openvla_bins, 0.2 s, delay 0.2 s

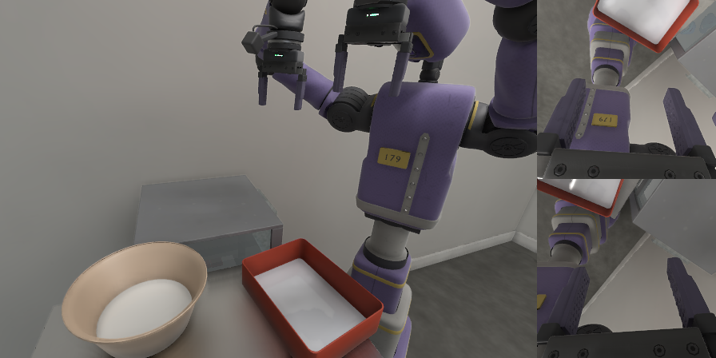R 23 -156 524, -7 92 39, -89 -23 40, 68. L 137 -133 369, -4 92 39, -82 -25 52, 68. Camera 486, 4 -92 -39

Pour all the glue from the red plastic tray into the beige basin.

119 158 114 128 102 119 255 128 128 128 128 128 128 255
